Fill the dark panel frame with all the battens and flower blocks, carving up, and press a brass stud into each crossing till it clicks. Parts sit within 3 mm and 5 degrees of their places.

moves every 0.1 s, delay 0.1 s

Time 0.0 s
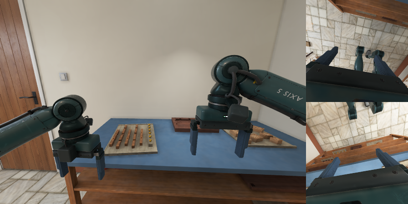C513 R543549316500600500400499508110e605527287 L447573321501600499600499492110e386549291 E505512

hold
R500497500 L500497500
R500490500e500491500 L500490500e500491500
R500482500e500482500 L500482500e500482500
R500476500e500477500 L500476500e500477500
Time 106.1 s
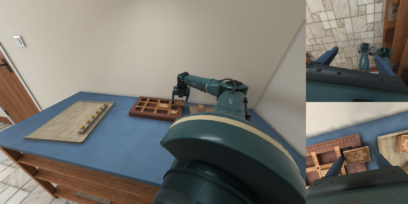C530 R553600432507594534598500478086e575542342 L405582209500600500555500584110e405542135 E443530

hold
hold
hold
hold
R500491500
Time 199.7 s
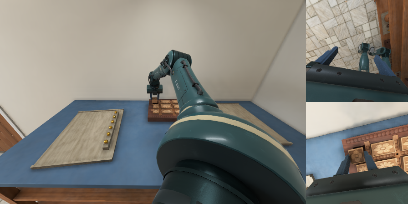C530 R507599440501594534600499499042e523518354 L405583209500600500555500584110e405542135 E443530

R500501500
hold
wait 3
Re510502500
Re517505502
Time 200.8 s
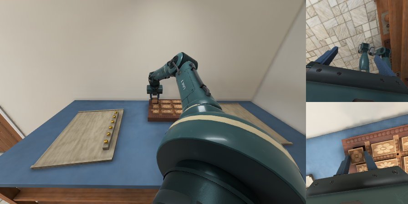C530 R507599440501594534600499499042e530521355 L405583209500600500555500584110e405542135 E443530

R499500501e514512501
Re513513501
R500499501501499501500e514511501
Re512512502
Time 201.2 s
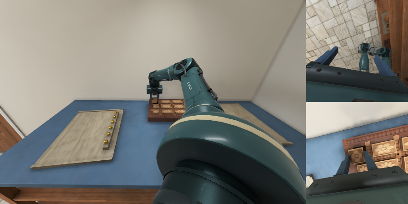C530 R507599440501594534600499498042e536526356 L405583209500600500555500584110e405542135 E443530

R499500500500500500500e510514501
Re507513501
R500500500e507513501
Re507512500
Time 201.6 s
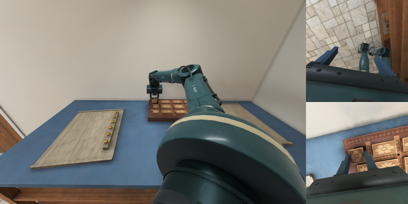C530 R507600440501594534600500499042e540531356 L405583209500600500555500584110e405542135 E443530

hold
hold
hold
R503500501501500500500
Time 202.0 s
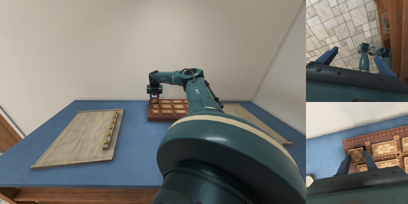C530 R507600440501594534600500499042e542534357 L405584209500600500555500584110e405542135 E443530

R506500502502501500500
R507501502502501500500
R505501501502501500500e504497499
hold
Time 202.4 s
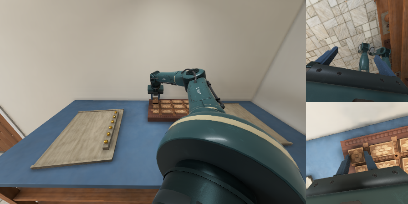C530 R509600441501593536600500498042e544534356 L405584209500600500555500584110e405542135 E443530

R501499500
hold
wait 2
R500504500
R500508500500499500500
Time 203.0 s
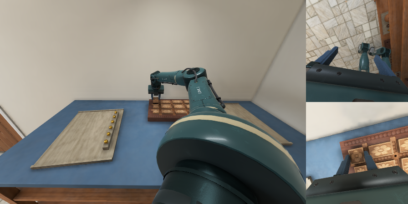C530 R510600441501593537600500497042e544533356 L405583209500600500555500584110e405542135 E443530

R500510500e497498500
R500510500
R500510500
R500511500
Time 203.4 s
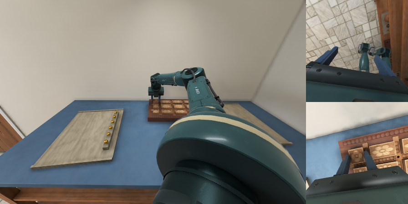C530 R510603441501593537600500498042e543533356 L405583209500600500555500584110e405542135 E443530

R500507500
hold
hold
R500500500500500500510
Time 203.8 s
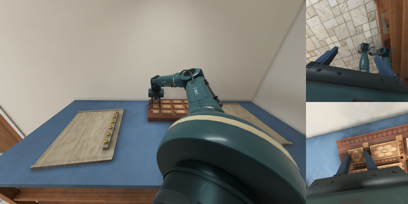C530 R510606441501593537600500498042e542534357 L405584209500600500555500584110e405542135 E443530

R500500500500500500508
hold
hold
R500496500e498495500
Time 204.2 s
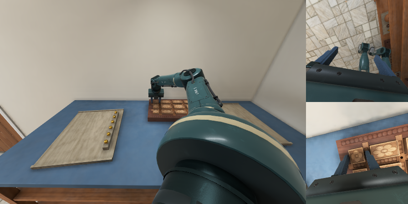C530 R510606441501593537600500498050e543534356 L405584209500600500555500584110e405542135 E443530

R500487500e499490499
R501476496499500500500e506486496
R503466487497500500500e516486494
R505464476495500500500e526490492
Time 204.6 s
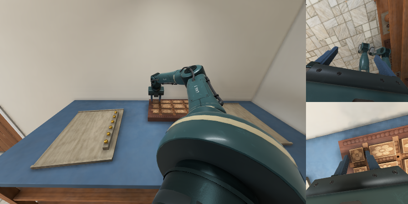C530 R510601440501593537600500498050e543530356 L405583209500600500555500584110e405542135 E443530

R506466465493500500500e532497491
R506473461491501499500e531505490
R506480463492500499500e526511492
R505486471493500500500
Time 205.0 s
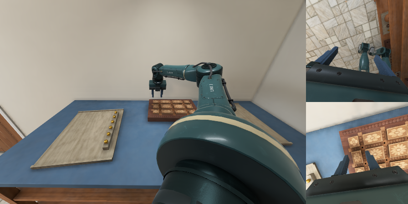C530 R511587427500596528600500498050e556529352 L405584209500600500555500584110e405542135 E443530

R504491479495500500500
R502495488497500499500
R501499495
hold
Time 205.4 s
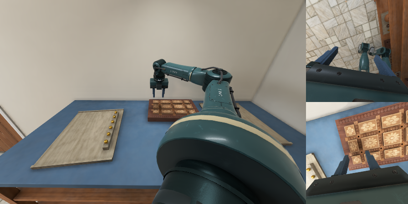C530 R512583417500598521600500498050e562533350 L405584209500600500555500584110e405542135 E443530

hold
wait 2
R500500499499501500500
R500501498
R501501497499501501500
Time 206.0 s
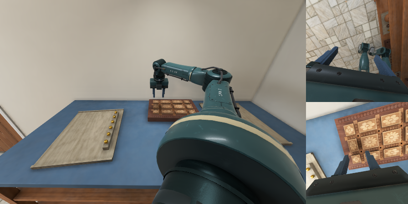C530 R512583417501598520600500498050e562533350 L405584209500600500555500584110e405542135 E443530

R501502496
R501502495499502501500e504501498
R501503493e504498498
R500502492499502501500
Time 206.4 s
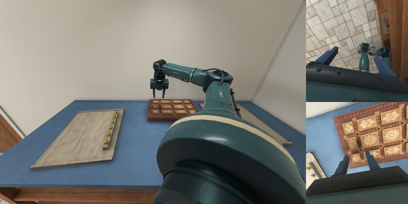C530 R513584415500598519600501496050e563534349 L405584209500600500555500584110e405542135 E443530

R500504491498502501500e504502498
R500505490497502501500e504502498
R498505489497502501500e503503499
R497506488497502501500e503505499
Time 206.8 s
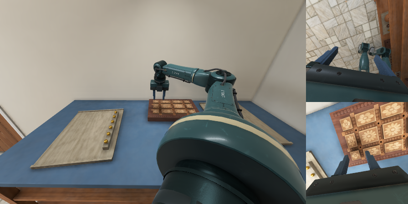C530 R512585411499599516600502494050e565535348 L405583209500600500555500584110e405542135 E443530

R496507486497502501500e503505499
R495507485497502501500
R493508484496502501500e504507498
R491508483496501502500e502507500
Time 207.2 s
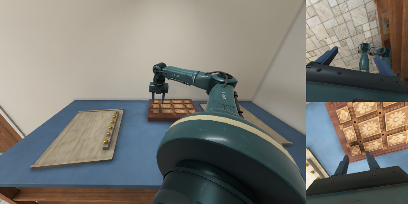C530 R510588406497599512599504491050e566537348 L405583209500600500555500584110e405542135 E443530

R489507482496501502500e502507500
R488507480496500501500e500507501
R487507480496500501500e499507502
R486506480496500501500
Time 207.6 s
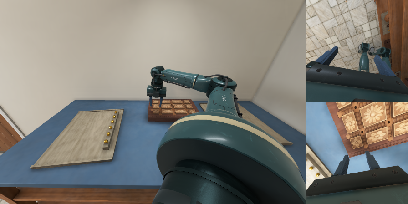C530 R505591398495600506599505489050e567540348 L405583209500600500555500584110e405542135 E443530

R485504479497499501500
R484503479497499501500e497507502
R484503479497499500500
R484502479497498500500
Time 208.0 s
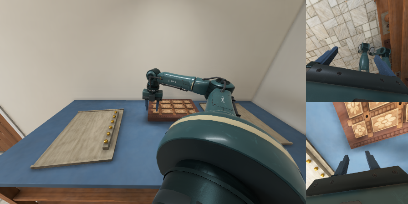C530 R499593389494600501599506490050e566543348 L405583209500600500555500584110e405542135 E443530

R484501480498498500500e494507504
R485499480499498500500e494500504
R486498481499498499500
R488499482499497499500e494503504
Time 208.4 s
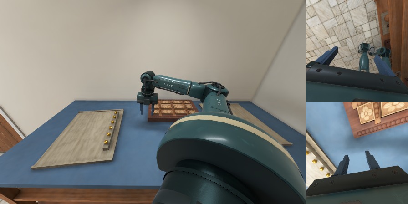C530 R491594380494600499600506493050e563547350 L405584209500600500555500584110e405542135 E443530

R490498483499497499500
R491496484
R492497485500499499500e495499503
R493497487500498498500
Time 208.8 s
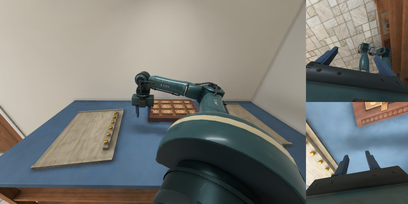C530 R487593373496600497600504496050e560549351 L405584209500600500555500584110e405542135 E443530

R494496489
R495497490501499499500e497497503
R497497492501499499500
R498497493501499499500
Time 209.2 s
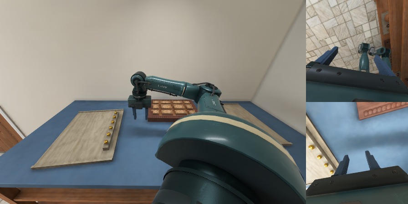C530 R484591368498600498600502498050e558548352 L405584209500600500555500584110e405542135 E443530

R498499493500499499500
R498498495500499499500
R499498497
R499499498
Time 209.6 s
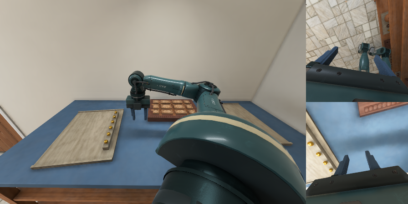C530 R483590365500600499600500500050e557548353 L405584209500600500555500584110e405542135 E443530

hold
hold
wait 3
R500499500
hold
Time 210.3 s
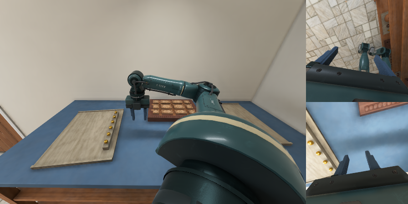C530 R483590365500600499600500500050e556548353 L405584209500600500555500584110e405542135 E443530

hold
R499500500501500500486
R492499499502500500500
R483498497503500500500
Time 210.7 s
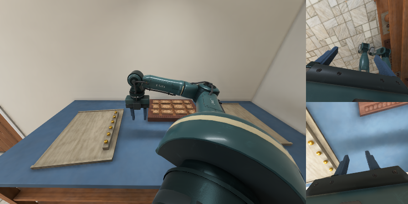C530 R482589365500600500600500500045e556548353 L405584209500600500555500584110e405542135 E443530

R469497494505500500500
R456496492507500500500
R447498490508501500500e445511509
R444501489508501500500e444500506
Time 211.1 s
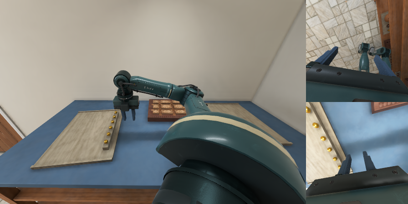C530 R467588362500600508600500500036e543553356 L405584209500600500555500584110e405542135 E443530

R447506489508501500500e448496502
R452511490508500500500e453500498
R464518493506500501500
R477522496503500501500
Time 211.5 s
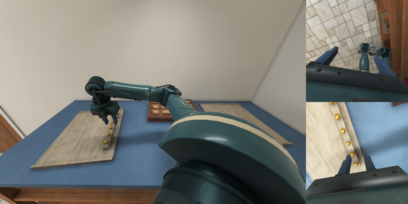C530 R445591357501598519600499499036e520553358 L405584209500600500555500584110e405542135 E443530

R490519498
R497513499501500500500
R499506500
R500502500
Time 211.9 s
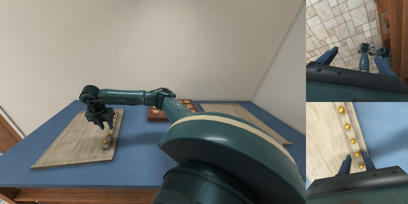C530 R441598357501598522600499499036e515556356 L405584209500600500555500584110e405542135 E443530

hold
hold
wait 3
R500501500
hold
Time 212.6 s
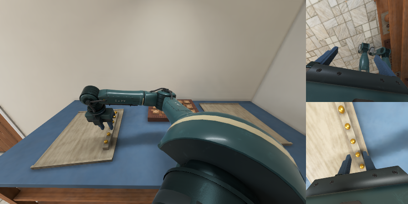C530 R441598357501598522600500499036e515556356 L405584209500600500555500584110e405542135 E443530

hold
hold
R500505497500500500492
R500510495499500501500
R500516495
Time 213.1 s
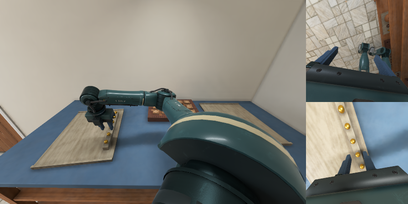C530 R441599356501598522600500499036e515557356 L405584209500600500555500584110e405542135 E443530

R500518498
R500516499
R499510500
R500505500
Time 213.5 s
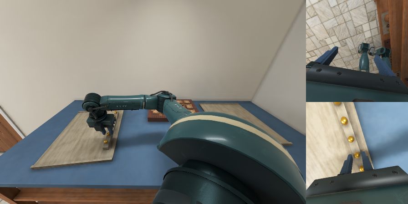C530 R441606355500598521600500499028e516559356 L405584209500600500555500584110e405542135 E443530

hold
hold
R500500500500500500481
hold
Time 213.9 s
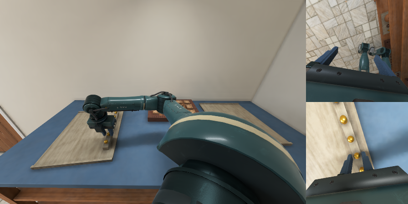C530 R441607355500598521600501499028e516560356 L405584209500600500555500584110e405542135 E443530

hold
hold
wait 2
R500495500
R500489500
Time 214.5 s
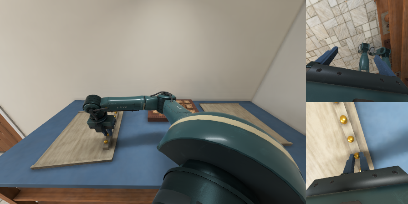C530 R441607355500598521600501499016e516560356 L405584209500600500555500584110e405542135 E443530

R500484500
R500483500
R500480500
R501480501
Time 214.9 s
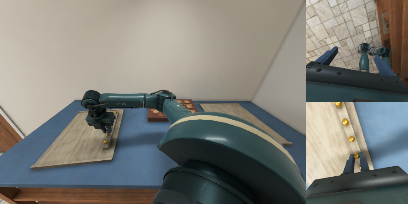C530 R441602355500598521600501499016e516558356 L405584209500600500555500584110e405542135 E443530

R509482506
R520485513
R535489523
R547491530
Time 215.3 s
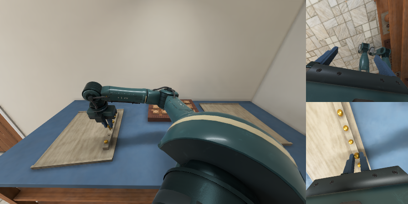C530 R445594358500598521600501499016e519555357 L405584209500600500555500584110e405542135 E443530

R553493534500500499500
R554495534
R554496535
R554497535
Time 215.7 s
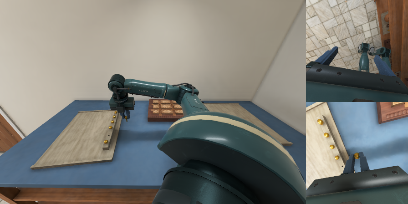C530 R464591370500598521600500499016e541551357 L405584209500600500555500584110e405542135 E443530

R555497535
R554498535
R554499535
R554499535
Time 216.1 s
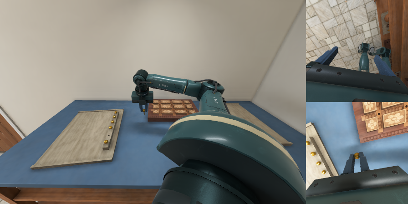C530 R490590386500598521600500499016e562545351 L405584209500600500555500584110e405542135 E443530

R554499535
R554500535
R554501535e517494488
R554501535500500500500e512498491
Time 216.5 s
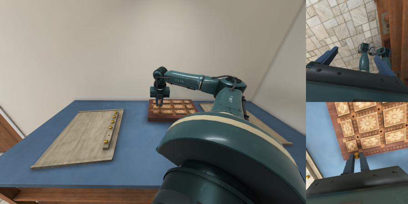C530 R514590401500598521600500499016e573539343 L405584209500600500555500584110e405542135 E443530

R554502536
R554503535
R554504535
R552505534
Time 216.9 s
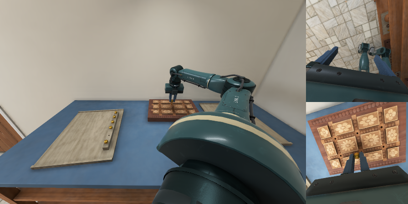C530 R538591416500598520600500499016e577538340 L405584209500600500555500584110e405542135 E443530

R545506531
R537507525
R525508517
R515509511
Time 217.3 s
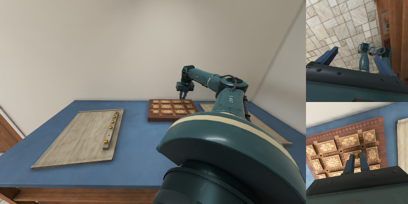C530 R558593429500598521600500499016e573540344 L405584209500600500555500584110e405542135 E443530

R506509505500500500500
R501508502
R499506500
R499505500
